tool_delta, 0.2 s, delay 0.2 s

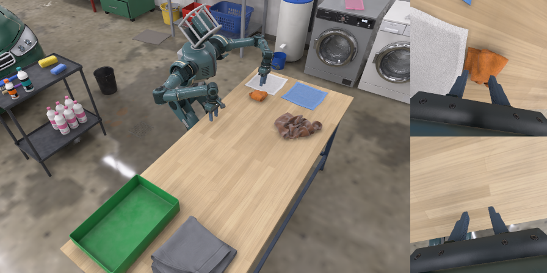R -1 1206 1418, 1 100 0, -59 0 -81, 42. L 359 1252 1827, -11 98 -19, -53 -22 -82, 43. Base. Camera 1350, -3 69 72, 100 4 0

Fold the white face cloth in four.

R500500500 L500510497523499503503 B500500500
